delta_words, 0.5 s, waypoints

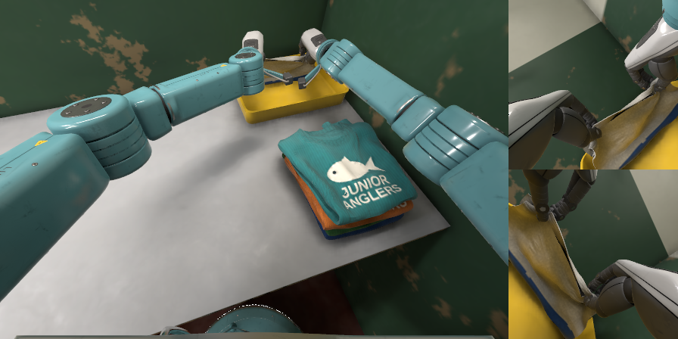R 160 372 658, 8 79 61, -31 -56 77, 0, tips 17 44 123, 24 57 126, 3 55 125. L 9 355 610, 7 79 60, 7 60 -80, 0, tips 13 -43 123, 17 -56 125, 4 -55 124. Base. Head 0 56. Camera 460, 0 83 56, 100 0 0

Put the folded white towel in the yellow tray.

R right 9 down 22 near 29 tipnear 11 cw 4 tipright 3t501521490i496482492m501493497 L right 8 down 30 near 27 tipnear 12 cw 4 tipright 4t505478490i502519492m501505498 B500500500 E500500
